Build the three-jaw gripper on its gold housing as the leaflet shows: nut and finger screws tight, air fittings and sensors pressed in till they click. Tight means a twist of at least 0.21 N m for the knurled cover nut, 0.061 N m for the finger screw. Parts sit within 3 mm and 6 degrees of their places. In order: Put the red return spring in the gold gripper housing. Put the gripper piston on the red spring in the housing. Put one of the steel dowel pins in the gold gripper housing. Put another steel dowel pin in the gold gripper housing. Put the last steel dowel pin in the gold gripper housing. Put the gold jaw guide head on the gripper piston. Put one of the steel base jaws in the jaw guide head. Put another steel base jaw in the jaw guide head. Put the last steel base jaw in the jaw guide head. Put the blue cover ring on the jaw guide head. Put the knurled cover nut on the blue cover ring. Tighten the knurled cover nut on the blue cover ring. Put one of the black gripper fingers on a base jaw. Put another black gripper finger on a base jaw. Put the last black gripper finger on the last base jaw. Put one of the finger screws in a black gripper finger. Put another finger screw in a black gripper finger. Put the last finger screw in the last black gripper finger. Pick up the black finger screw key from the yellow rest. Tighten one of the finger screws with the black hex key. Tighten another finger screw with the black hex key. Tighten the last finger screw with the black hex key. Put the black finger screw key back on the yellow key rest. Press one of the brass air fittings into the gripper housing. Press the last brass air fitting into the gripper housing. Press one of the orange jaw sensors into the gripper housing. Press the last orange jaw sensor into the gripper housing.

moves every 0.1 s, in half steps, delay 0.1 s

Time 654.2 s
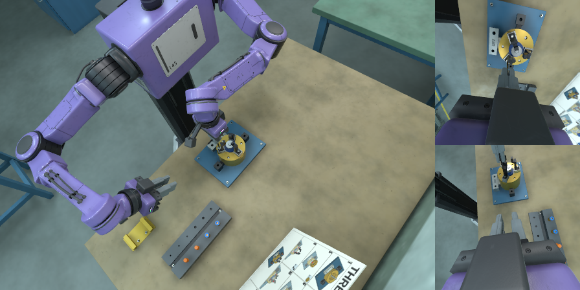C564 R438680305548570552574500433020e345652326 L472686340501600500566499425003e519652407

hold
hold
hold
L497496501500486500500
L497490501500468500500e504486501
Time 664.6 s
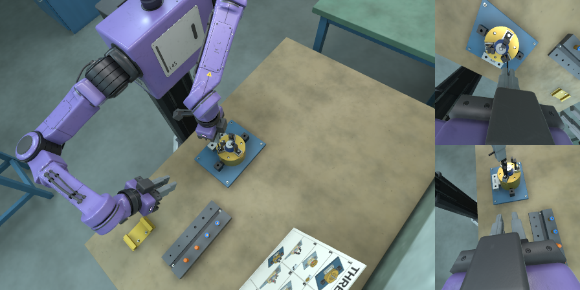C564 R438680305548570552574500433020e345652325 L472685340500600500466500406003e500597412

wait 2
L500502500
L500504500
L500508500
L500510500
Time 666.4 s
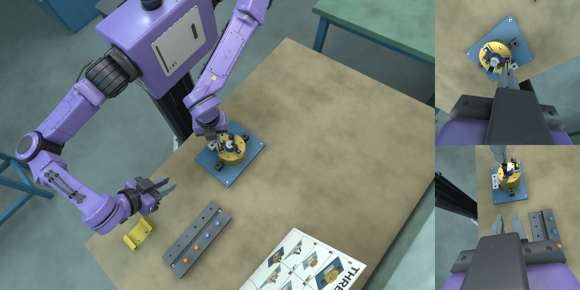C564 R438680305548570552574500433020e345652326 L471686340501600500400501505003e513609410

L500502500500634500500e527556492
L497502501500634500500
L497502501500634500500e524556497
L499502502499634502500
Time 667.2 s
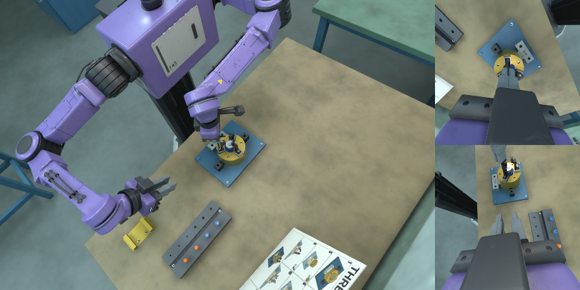C564 R438680305548571552574500433020e345652326 L472686340500600500524500597003e521630408

L497502501500634500500e502560494
L499502502502634501500
L499502502501634503500e499556497
L499502502501634503500e497554498
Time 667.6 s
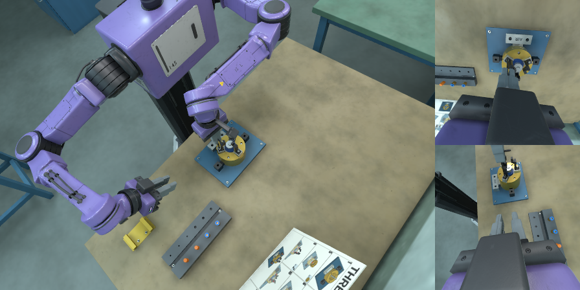C564 R438680305548571552574500433020e345651326 L472686340501600500588499548003e522639407

L499502502502634501500e492556497
L499502502500634500500
L499502502500632500500e488554499
L499502502500616500500
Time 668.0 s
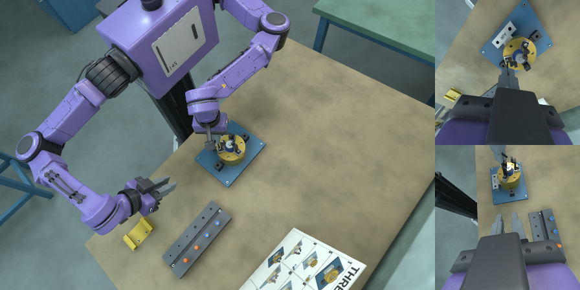C564 R438680305548570552574500433020e345652326 L472686340500600500595499468003e520648407

L500502500502596501500
L500502500502570501500e488526496
L500502500500550500500
L499502502500528500500
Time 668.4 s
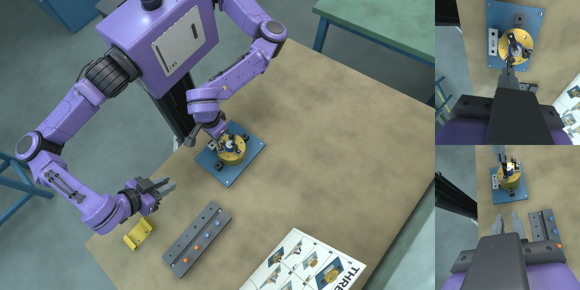C564 R438680305548570552574500433020e345652326 L472686340500600500563500423003e518653407

hold
hold
hold
L497502501500496500500
L497502501500488500500
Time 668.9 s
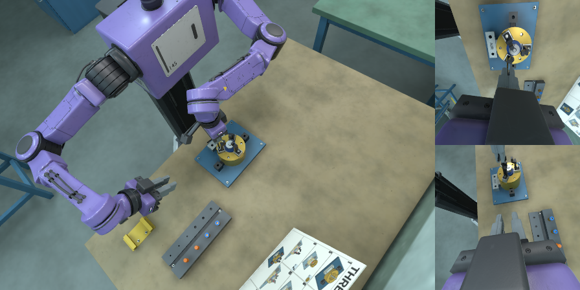C564 R438680305548570552574500433020e345652326 L472686340500600500557500418003e518654407

L499502502500480500500
L499502502500476500500
L499500502500478500500
L499498502
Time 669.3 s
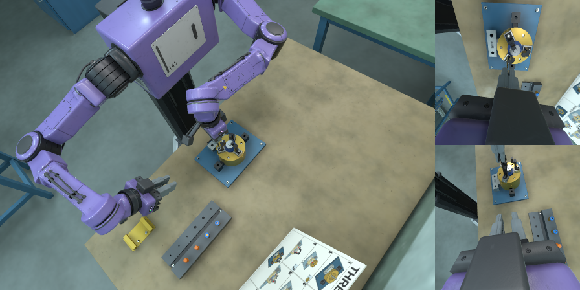C564 R438680305548570552574500433020e345652326 L472686340500600499565499424003e519652407

L500494500
L500490500
L500490500
L499494502
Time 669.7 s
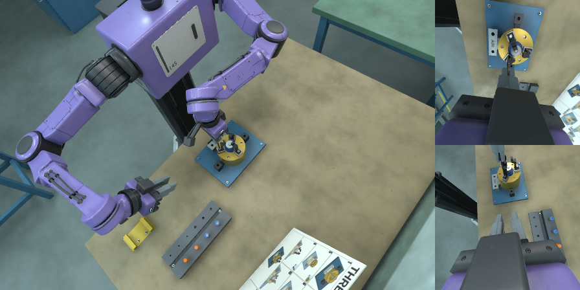C564 R438680305548570552574500433020e345652326 L472686340500600500568499427003e519651407

hold
hold
hold
L500492500500484500500e500496500
L500486500500466500500
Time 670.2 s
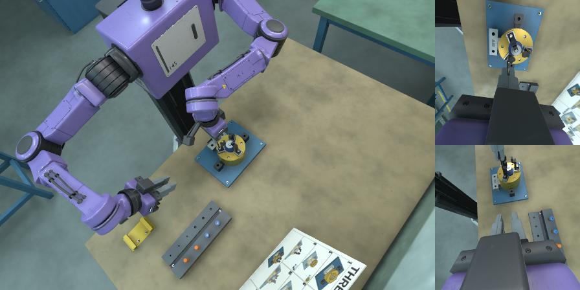C564 R438680305548570552574500433020e345652326 L472685341500600500568499427003e519651407

L500474500500440500500
L500468500500420500500e511446502
L500458500499402502500e511436502
L502456501500390500500e507428505
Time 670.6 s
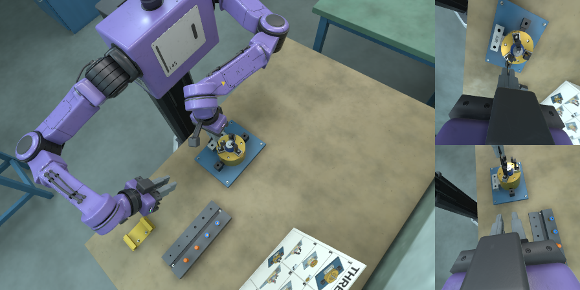C564 R438680305548570552574500433020e345652326 L472680340501600500591499459003e520642407

L501456503501384498500e503422507
L502462504502384497500e497418508
L504470505503384492500e486420503
L505480506506384487500e476424500
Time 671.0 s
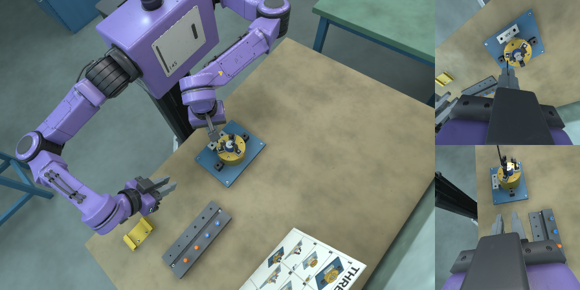C564 R438680305548570552574500433020e345652325 L472673341501600501596498528003e520628408

L509490508511384484500e465428498
L514496507516384484500e457436495
L520498506521386488500e457448495
R502500501 L527500507524386490500e463464494
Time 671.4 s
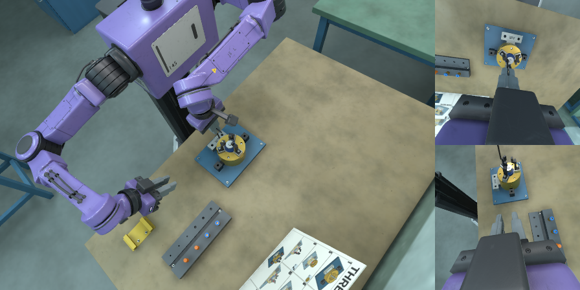C564 R438680305548571552574500433020e345652325 L473671342507599512553487584003e513616407

R511498512 L534502507525386495500e476476496
R525496527 L538504509526386498500e492486502
R545492548 L543504512525386503500e514492512
R561490566 L546502517524386507500e535494524
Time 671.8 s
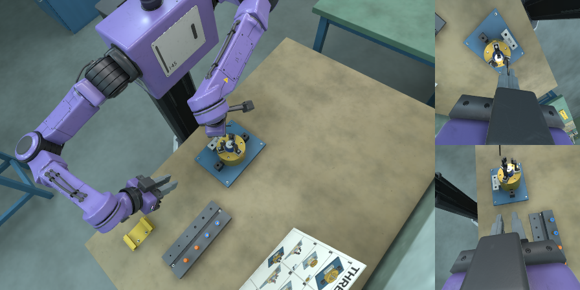C564 R440680306548570553574500433020e345652325 L478672343497596527494473596003e510613407

R574488583 L552504524523386513500e559492541
R581486590 L553506529520386516500e577490561
R585486595 L552506538518386520500e591486582
R585486595 L549506546514386522500
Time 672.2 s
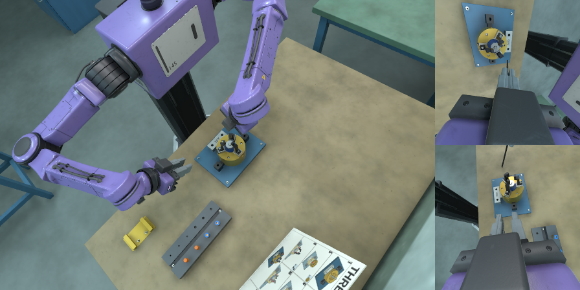C564 R454678322547571553574500433020e350645320 L488673348466590527431457558003e523611417

R585486595 L546506553509386526500
R585484595 L542508558505386525500
R587484596 L533508564499388526500
R587486596 L525508566495390525500e553480677
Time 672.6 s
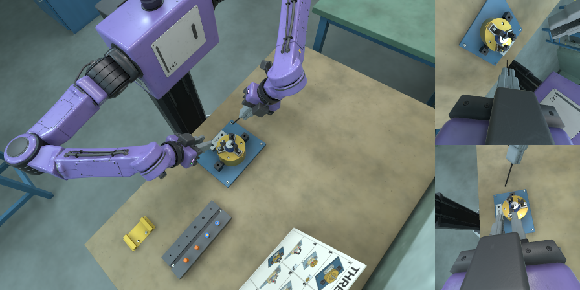C564 R469675338547571553574500433020e361630313 L496674357443582498418443498003e539606442

R585486595 L515506563491396523500e531484670
R583490594 L509506557491406520500
R576504587 L501504544490428515500
R565522574 L498502530492448509500
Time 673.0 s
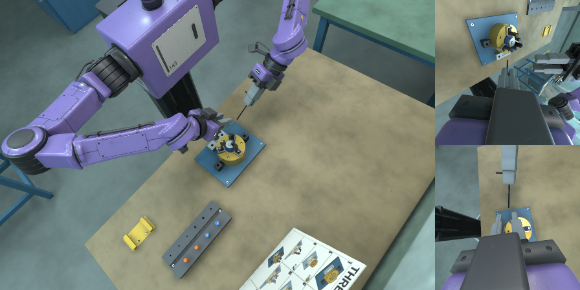C564 R484673355547571552574500433020e381616309 L499676368446573458442432456003e542603469

R549532553 L497502515497472505500
R532530532 L499500504499488502500
R517518514
R507508505
